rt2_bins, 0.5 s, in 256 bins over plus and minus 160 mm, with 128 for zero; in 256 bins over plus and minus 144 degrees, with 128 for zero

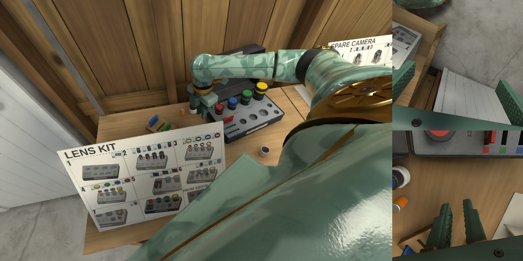R 419 -369 911, -1 0 -100, -100 3 1, 17. L 363 268 1127, 0 1 -100, 30 95 1, 110. Base. Head -42 55. Camera 95 -48 1443, 43 -38 -82, -67 -74 0

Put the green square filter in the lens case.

0 187 204 132 128 128 141 200 128 128 128 128 128 128 0 128 128 128 128 128
